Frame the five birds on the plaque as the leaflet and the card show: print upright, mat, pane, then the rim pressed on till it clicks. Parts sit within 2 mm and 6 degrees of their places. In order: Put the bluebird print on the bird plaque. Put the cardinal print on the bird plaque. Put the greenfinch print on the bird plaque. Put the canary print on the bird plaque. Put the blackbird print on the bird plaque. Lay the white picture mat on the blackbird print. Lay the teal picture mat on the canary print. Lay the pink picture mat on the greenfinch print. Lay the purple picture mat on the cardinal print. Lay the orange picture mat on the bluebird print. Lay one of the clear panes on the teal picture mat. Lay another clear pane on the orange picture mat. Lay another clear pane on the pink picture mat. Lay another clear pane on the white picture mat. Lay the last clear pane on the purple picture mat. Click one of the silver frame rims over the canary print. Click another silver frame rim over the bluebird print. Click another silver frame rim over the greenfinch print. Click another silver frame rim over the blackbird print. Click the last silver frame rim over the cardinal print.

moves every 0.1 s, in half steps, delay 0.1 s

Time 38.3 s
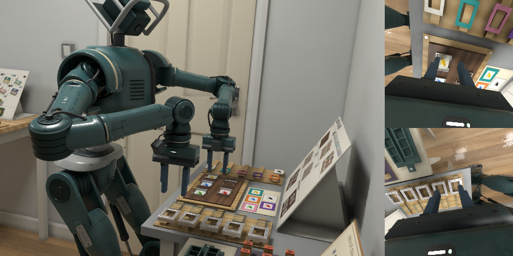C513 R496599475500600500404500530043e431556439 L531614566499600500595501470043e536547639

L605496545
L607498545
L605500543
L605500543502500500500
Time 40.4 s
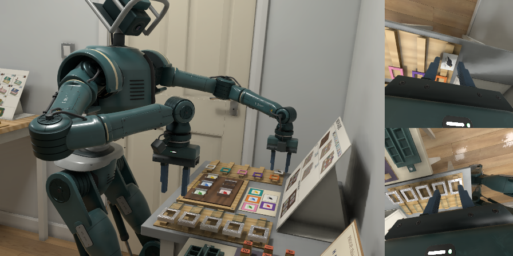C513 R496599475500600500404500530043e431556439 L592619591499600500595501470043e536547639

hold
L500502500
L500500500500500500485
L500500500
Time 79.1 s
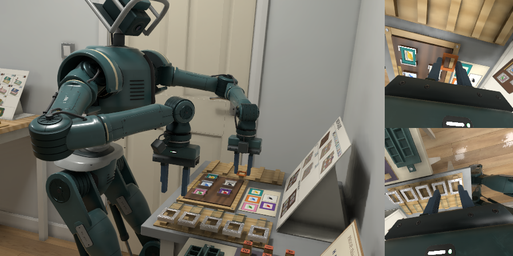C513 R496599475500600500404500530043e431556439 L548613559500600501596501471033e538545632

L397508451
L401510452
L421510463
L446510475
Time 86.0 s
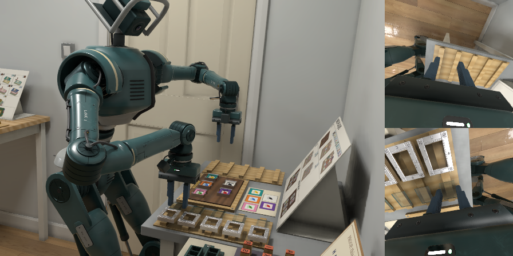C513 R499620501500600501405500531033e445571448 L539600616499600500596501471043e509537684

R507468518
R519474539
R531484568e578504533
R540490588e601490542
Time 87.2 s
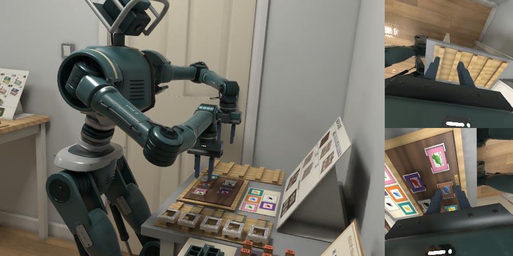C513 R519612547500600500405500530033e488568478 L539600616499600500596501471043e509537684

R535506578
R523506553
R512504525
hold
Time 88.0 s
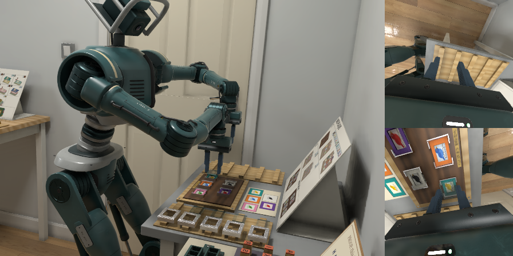C513 R527614564500600500405500530033e496567495 L539600616499600500596501471043e509537684

R498508502
R498512500502500500500
R500512500
R500510500
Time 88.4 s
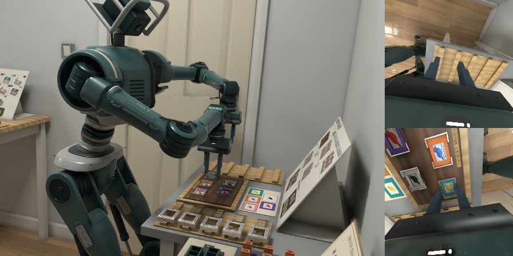C513 R526616564500600501405500530033e496568495 L539600616499600500596501471043e509537684

R500508500
R500508500
hold
hold
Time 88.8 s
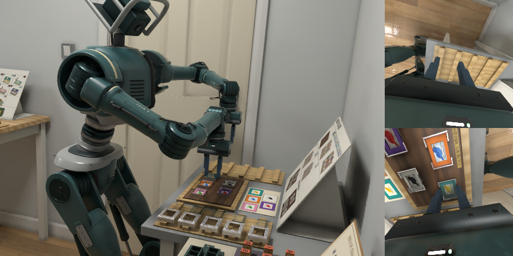C513 R526617564500600501405500530033e495569495 L539600616499600500596501471043e509537684

R500502500
hold
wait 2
R500500500500500500510
hold
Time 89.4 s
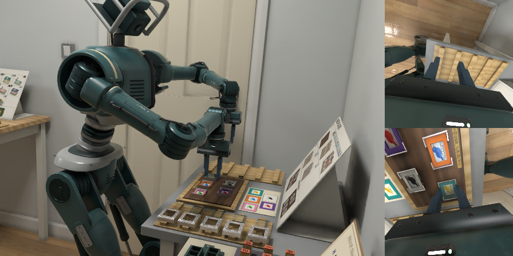C513 R526618564500600501405500530033e495569495 L539600616499600500596501471043e509537684

hold
hold
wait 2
R500488500
R498478496
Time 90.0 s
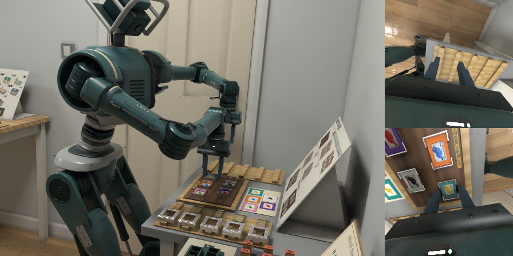C513 R526618564500600501405500530043e495569495 L539600616499600500596501471043e509537684

R497476480
R493482458
R487486427
R480492403
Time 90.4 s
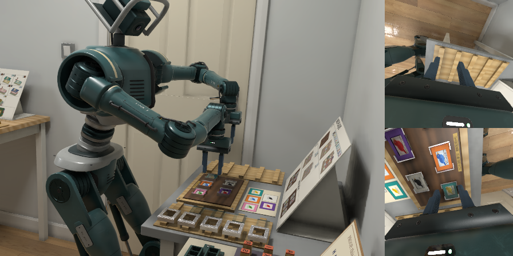C513 R526613560501600501405500530043e495567491 L539600616499600500596501471043e509537684

R477496395
R477500393e444500411
R479502393
R479502391
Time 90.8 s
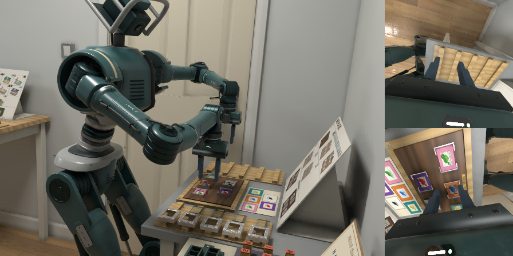C513 R521612539501600501405501530043e485566472 L539600616499600500596501471043e509537684

R479500393
R477502393
R479504393
R479506397
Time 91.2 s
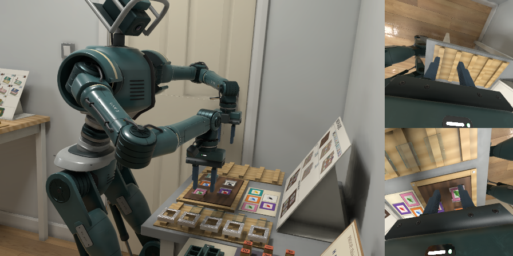C513 R517612516501600501405501530043e470563455 L539600616499600500596501471043e509537684

R485506417
R488504445
R494504472
R497502490
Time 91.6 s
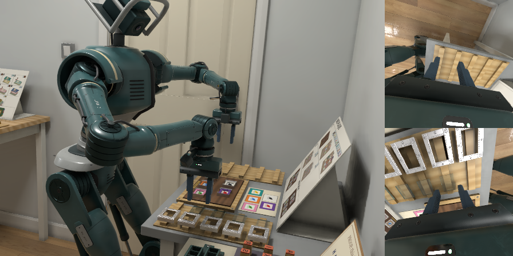C513 R514614498501600501405501530043e457559446 L539600616499600500596501471043e509537684

hold
hold
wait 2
R502508500500502500500
R502516500
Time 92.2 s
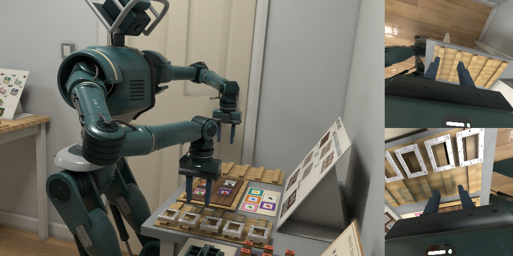C513 R513614497501600501405500530043e456559446 L539600616499600500596501471043e509537684

R500522500498502502500
R500520500
R500518500500500500500
R500514500
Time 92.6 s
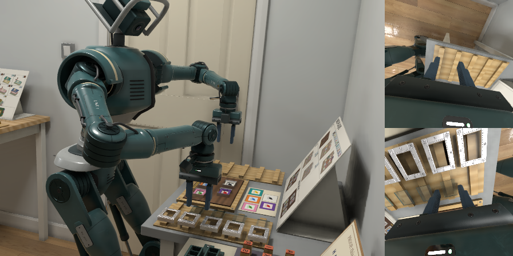C513 R513618497500600500405500531043e457561447 L539600616499600500596501471043e509537684

R498508500
R500504500
hold
hold
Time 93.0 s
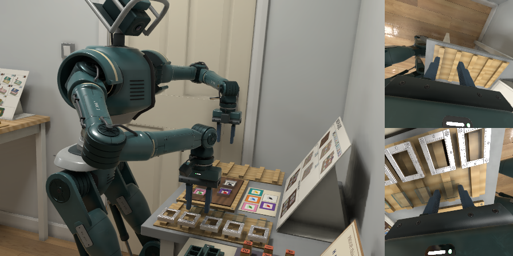C513 R513620497500600500405500531043e456561447 L539600616499600500596501471043e509537684

R500500500500500500485
hold
hold
hold
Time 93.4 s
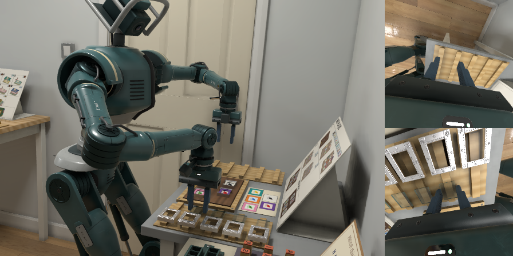C513 R513620497500600500405500531034e456561447 L539600616499600500596501471043e509537684

hold
R500500500500500500494
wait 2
R500484500
R500468502
R503466518
R506476536
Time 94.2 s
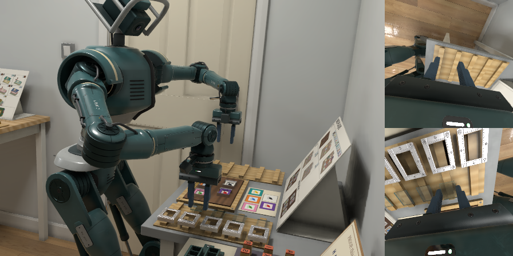C513 R513617497500600501405500531033e457560446 L539600616499600500596501471043e509537684

R510484561
R511490583
R514494593
R516498595
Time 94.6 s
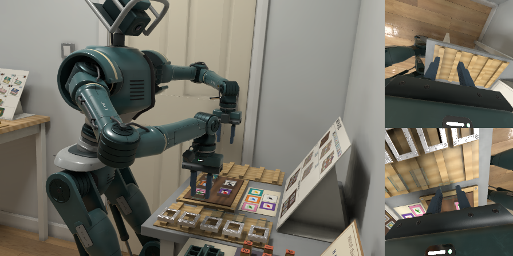C513 R515613509500600500405500531033e466562452 L539600616499600500596501471043e509537684

R514502593
R514504593
R514506593
R514510591
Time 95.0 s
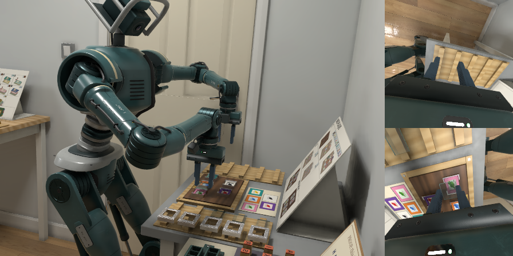C513 R518613529500600500405500531033e479566465 L539600616499600500596501471043e509537684

R511512573
R507510550
R504506524
R503502508
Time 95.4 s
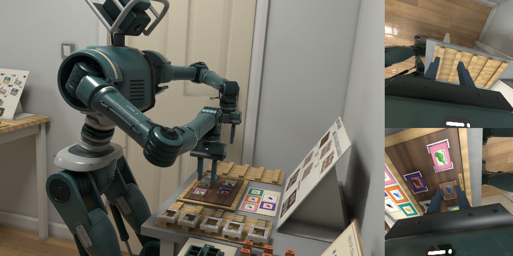C513 R520615545500600500405500531033e487568477 L539600616499600500596501471043e509537684

hold
R500500500
hold
R500504500
R500508500
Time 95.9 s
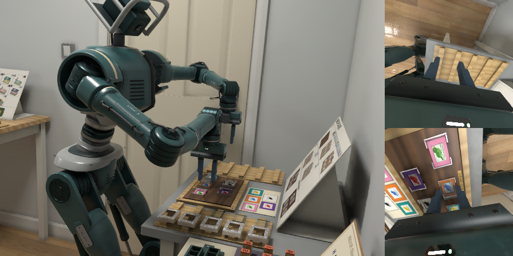C513 R521615546500600501405500531033e488569478 L539600616499600500596501471043e509537684

R500510500
R500510498
R500510498
hold
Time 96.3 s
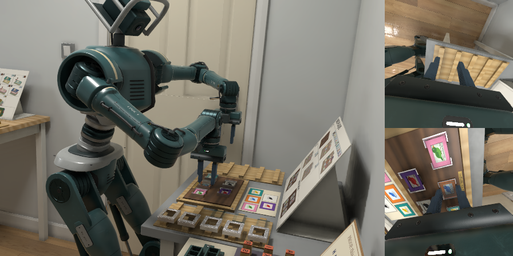C513 R521617546500600501405500531033e487569478 L539600616499600500596501471043e509537684

R500504500
hold
hold
R500502500500498500510
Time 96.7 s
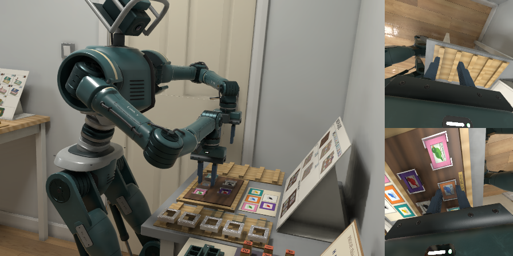C513 R521618546500600501405500531033e487570478 L539600616499600500596501471043e509537684

hold
hold
hold
R500486500
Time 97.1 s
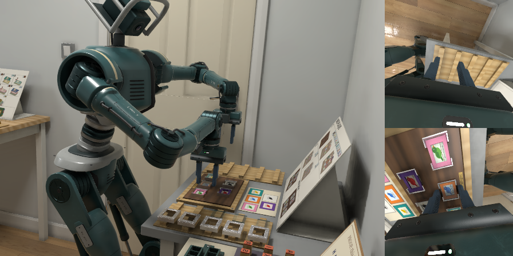C513 R521618546500600500405500530043e487570478 L539600616499600500596501471043e509537684

R502476498
R503474482
R505480460
R510486431
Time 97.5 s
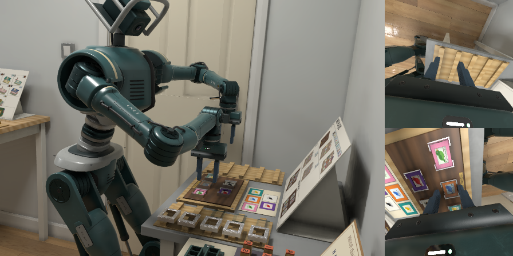C513 R521614543500600501405500530043e487568477 L539600616499600500596501471043e509537684

R512492409
R513496399
R513498397
R513500399
